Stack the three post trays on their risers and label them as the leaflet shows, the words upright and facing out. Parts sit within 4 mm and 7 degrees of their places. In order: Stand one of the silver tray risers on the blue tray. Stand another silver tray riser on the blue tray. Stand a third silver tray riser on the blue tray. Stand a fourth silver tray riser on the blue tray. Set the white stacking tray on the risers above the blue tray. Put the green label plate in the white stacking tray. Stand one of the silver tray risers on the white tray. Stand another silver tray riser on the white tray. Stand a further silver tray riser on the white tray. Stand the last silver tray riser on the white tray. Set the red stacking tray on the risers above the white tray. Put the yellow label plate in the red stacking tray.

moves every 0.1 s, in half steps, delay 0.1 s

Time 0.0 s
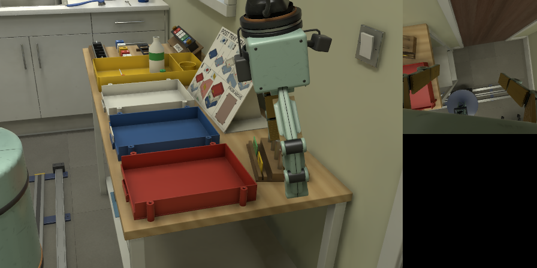C527 R539600414520598502501502400176e462416418

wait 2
R500498500
Re491504501
Re484508501
Re481512501
Re480512502
Re477516502
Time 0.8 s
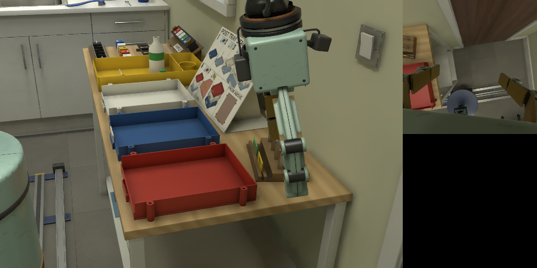C527 R539600414520598502501502400176e459417418

Re472518502
R500498500e471520503
Re468522503
Re468524503
Re468526503
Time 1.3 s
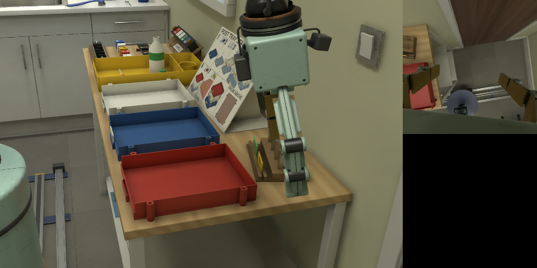C527 R539599414520598502501502400176e452422419

Re468526503
Re468528503
Re468530503
Re468530503
Re468532503
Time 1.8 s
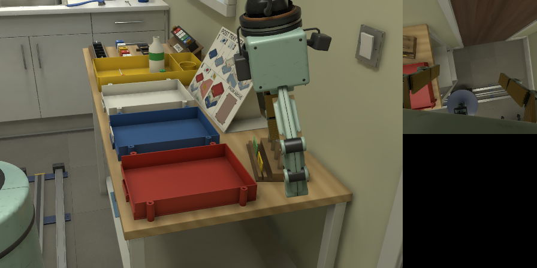C527 R539599414520598502501502400176e443429420

Re468532503
Re471534503
Re471534503
Re472534502
R500502500e472534502
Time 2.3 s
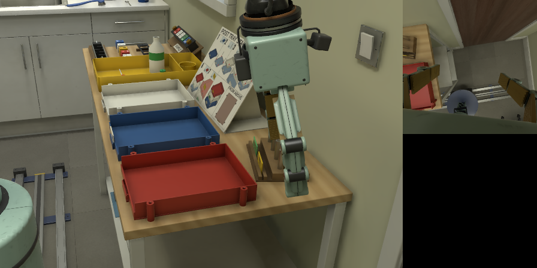C527 R539599414520598502501502400176e435437421

Re472534502
Re475534503
R500502500e481528501
Re487522502
Re488518501
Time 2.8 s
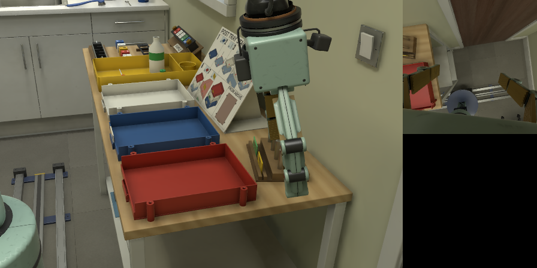C527 R539599414520598502501502400176e428446421

hold
Re496510501
hold
hold
hold
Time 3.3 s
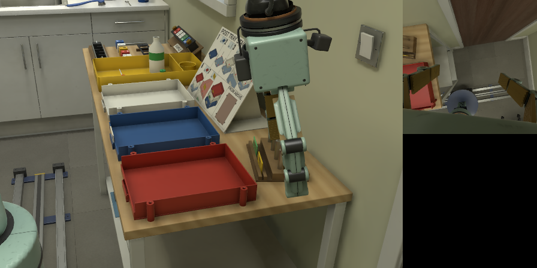C527 R539599414520598502501502400176e426449421

R500502500
hold
hold
R516506530502498496460
R535508564507494493460
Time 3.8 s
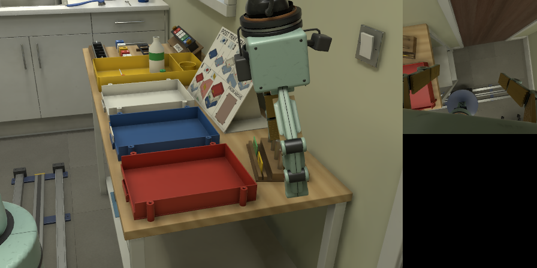C527 R539600414520598502501502400176e426449421

R547512589509492489460
R551510598510490486460
R552506605511490485460
R551506608513492484460
R548504608513492484460
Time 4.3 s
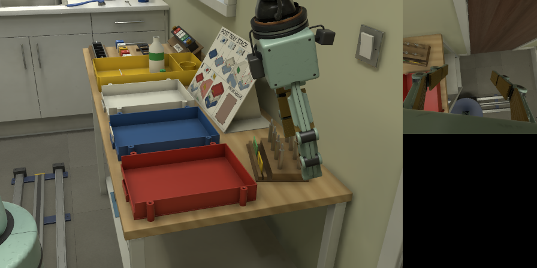C527 R549602433527596508507506400136e432451426

R545502610513492484460
R542500610513492484460
R539500612515492482460
R537500613513492484460
R533500614513494484473
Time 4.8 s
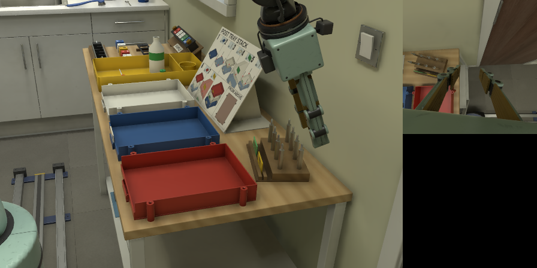C527 R562603463539590518515514402057e438453434

R531500615513494484500
R527500615510494483500
R524498618510496483500
R519498618509498484500
R514502617507498485500
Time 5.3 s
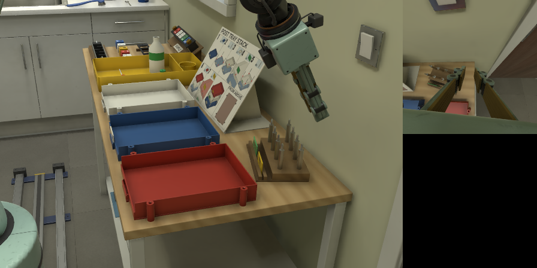C527 R570604493549583526520518404030e444456444

R509500618506498484500
R502500608504500485500
R498500599504500488500
R493498595502502489500
R484506604499502491500
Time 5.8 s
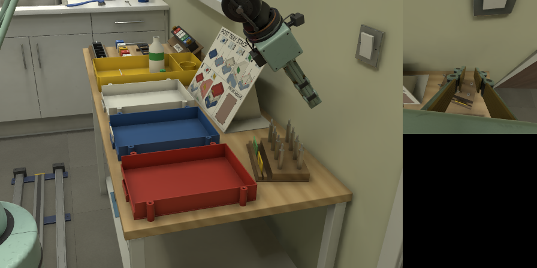C527 R572607517558577528522518404030e447460458

R475518610496504491500
R462528610493506490500
R449540601490506492500
R442548584488506494500
R435554572487506495500
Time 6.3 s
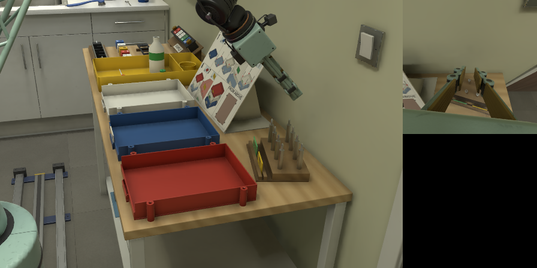C527 R565612543565573523520513403030e446465477

R438560558488506496500
R445560541489504498500
R467552523493502500500
R482534510
R496518501
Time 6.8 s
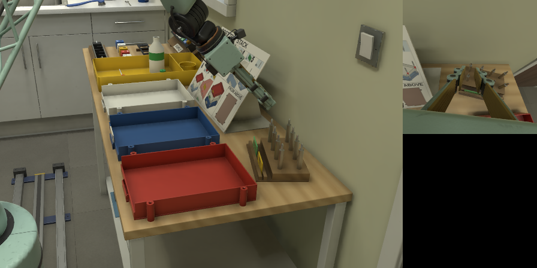C527 R550628559569572510515500401030e445473496

R497506500500500500500
hold
hold
hold
R508524501
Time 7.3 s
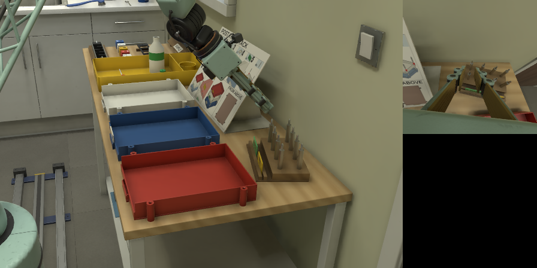C527 R549630559569572510514500401030e445474498

R516550501
R524574503501500502500
R524576500
R523572501
R519560503
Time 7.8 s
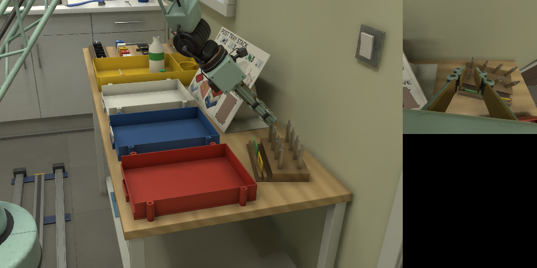C527 R553643559568573510514500401030e453482504

R512542504
R508530501
R503512500
hold
hold
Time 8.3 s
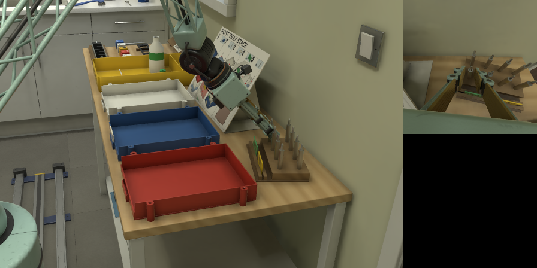C527 R556654560568572510514500401030e460489509

R500500500498500501470
hold
hold
hold
hold
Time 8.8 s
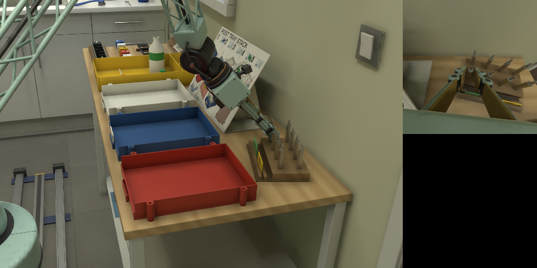C527 R556653560568573510514500401025e460489509

hold
R500496497
R500478500
R497456500500498500500
R483438504500492500500
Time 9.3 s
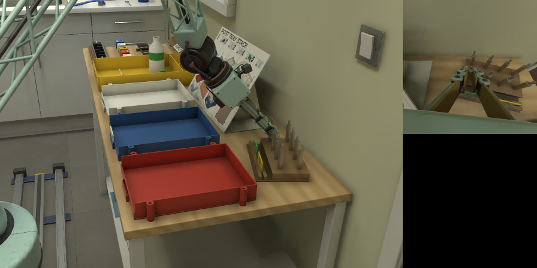C527 R556653560568573510514500401012e459488508

R467432508501488502500
R439440518500484500500
R415454525500484500500
R400472531500486500500
R397482530500488500500
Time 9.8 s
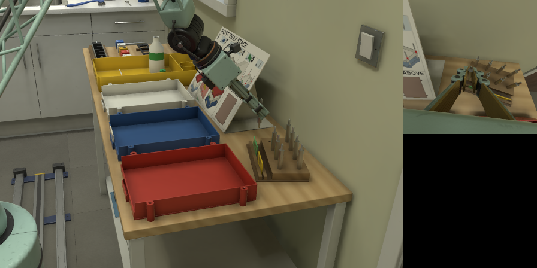C527 R547638562567573516524500403012e447476500

R395490532500490503500
R394494530500490503500
R392500531500490503500
R392502531500492503500
R394502533500490503500
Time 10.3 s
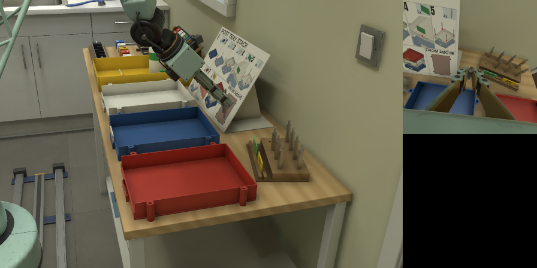C527 R517634571565572524534500406012e431470502

R395504532500488503500
R392504531501488502500
R392504531501488502500
R392504531500488503500
R394504533500488503500
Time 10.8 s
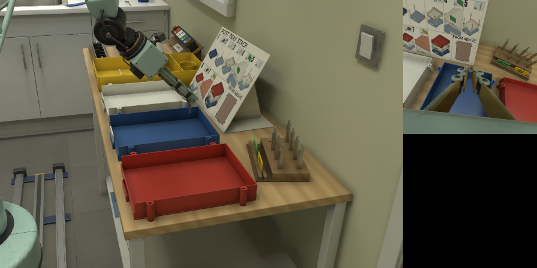C527 R489634579563572530542500409012e416468505

R394504533500488503500
R394504533500488503500
R394502533500488503500
R394502533500486503500
R394504533501486502500
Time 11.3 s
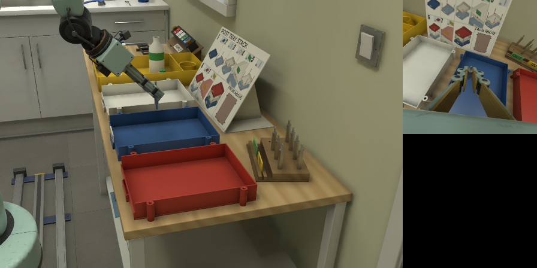C527 R462634587560572535551500414012e401467508

R395504532501488502500
R401506530501490502500
R415512525500490503500
R442518518500492503500
R468522510500494503500
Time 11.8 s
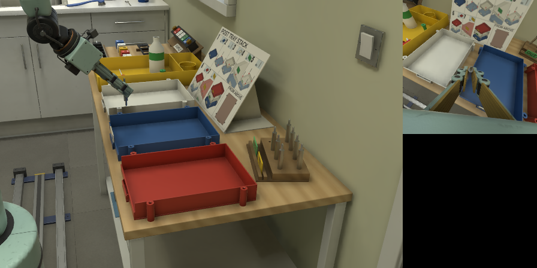C527 R436636595556572541559500419012e386467511

R489516505
hold
hold
hold
hold
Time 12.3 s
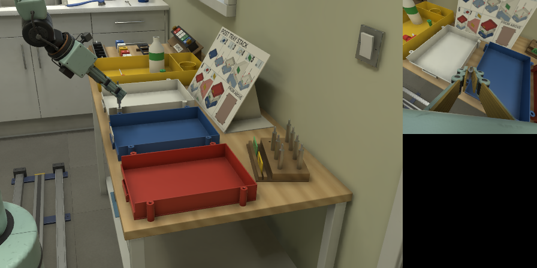C527 R432639596554572542561500421012e385469514

R500512500
R500526500
R500532500
R500530500
R500528500
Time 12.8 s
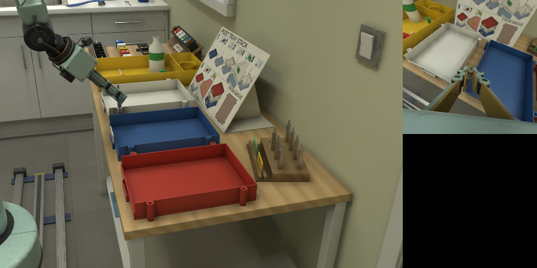C527 R432643596555572542561500421012e385472518

R500528500
R500518500
hold
R499500498
hold
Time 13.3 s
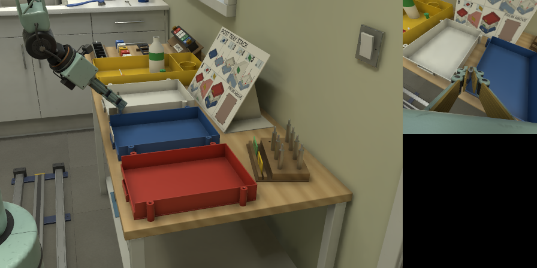C527 R432648596555572542561500421012e385475523

R500500500500500500517
hold
hold
hold
hold
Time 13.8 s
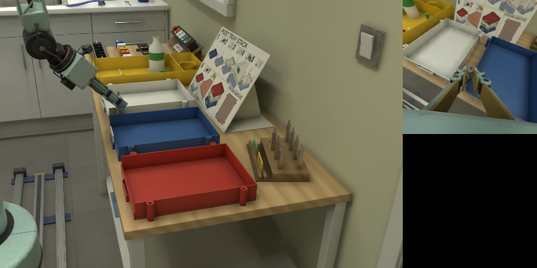C527 R432648596554572542561500421024e385475523

hold
hold
hold
R500474500
R500444500500504500500
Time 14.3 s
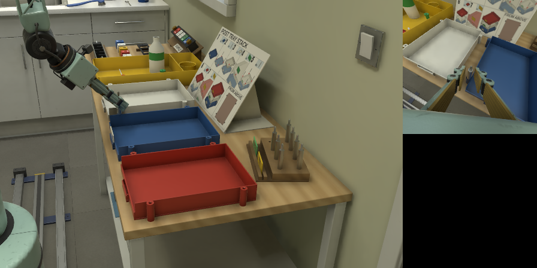C527 R432648596554572542561500421029e385475523

R499414498498506501500
R502402499498510501500
R515396494498512501500
R530406487500512500500
R561442475500512500500
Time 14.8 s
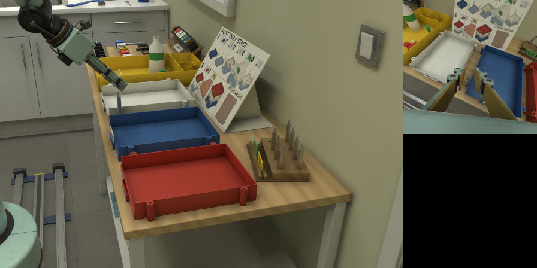C527 R433627596556573539556500417029e384463504

R587478464500512500500
R603504460499512498500
R601510456499512498500
R600512455500512497500
R603512455500512497500
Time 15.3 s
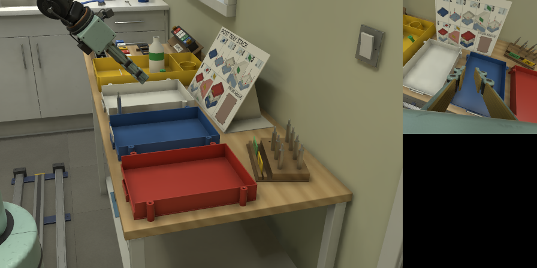C527 R451620588559574533549501413029e394459495

R601512456499512498500
R601512456499512498500
R602514458499512498500
R601514456499512498500
R601514456499512498500
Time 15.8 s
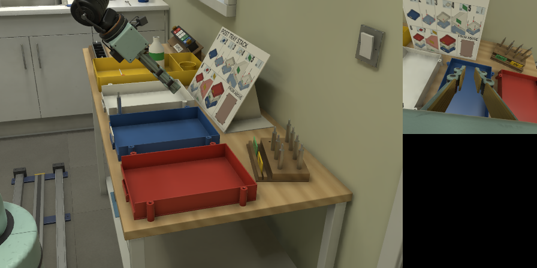C527 R480623575561574527539501408029e407460494

R601512456500512497500
R602512458500512497500
R601512456499512498500
R601514456499512498500
R601514456499512498500
